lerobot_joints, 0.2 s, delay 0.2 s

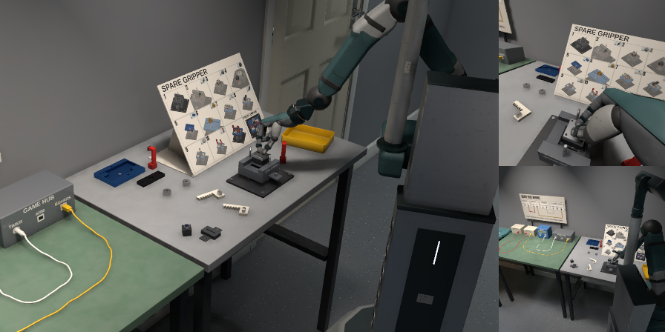R joints -94 31 122 -17 45, -17 552 99, -44 22 -87, 50 87 -3, 0, tips 16 39 125, 16 56 125, 7 45 63. Torso joints 669. Base. Camera -1750 290 1017, 86 15 -49, 20 -98 6
{"j1.pos": -94.4, "j2.pos": 30.8, "j3.pos": 121.7, "j4.pos": -16.8, "j5.pos": 44.6, "grip.pos": 0, "thumb_x.pos": 16.0, "thumb_y.pos": 38.8, "thumb_z.pos": 124.6, "index_x.pos": 16.1, "index_y.pos": 55.8, "index_z.pos": 125.3, "middle_x.pos": 6.8, "middle_y.pos": 45.3, "middle_z.pos": 62.8, "t1.pos": 668.5, "forward.pos": 0.0, "left.pos": 0.0, "turn_left.pos": 0.0}

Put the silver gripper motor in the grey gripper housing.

{"j1.pos": -94.7, "j2.pos": 31.1, "j3.pos": 121.5, "j4.pos": -17.2, "j5.pos": 45.2, "grip.pos": 0, "thumb_x.pos": 17.3, "thumb_y.pos": 49.8, "thumb_z.pos": 121.0, "index_x.pos": 17.5, "index_y.pos": 45.7, "index_z.pos": 121.6, "middle_x.pos": 6.7, "middle_y.pos": 45.3, "middle_z.pos": 62.6, "t1.pos": 668.5, "forward.pos": 0.0, "left.pos": 0.0, "turn_left.pos": 0.0}
